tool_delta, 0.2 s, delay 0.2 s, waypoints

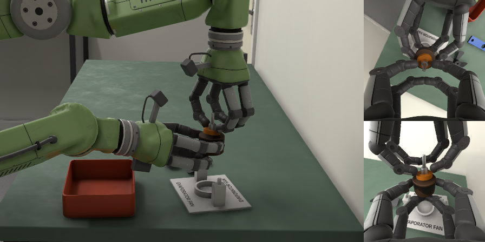R 57 367 944, 87 27 42, 44 0 -90, 38, tips 18 -27 146, 18 28 146, -18 6 146, -18 -4 146. L 80 331 959, 0 100 0, -60 0 80, 21, tips 19 18 132, 18 -19 131, -18 -5 129, -18 5 129. Base. Camera 1306, 1 32 95, 100 -3 0

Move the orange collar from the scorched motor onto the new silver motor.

R499500500501498499485t500523492i500467486m500471482r500530480 L500500503500500501507t500505499i500495500m500492500r500508500 B500500500
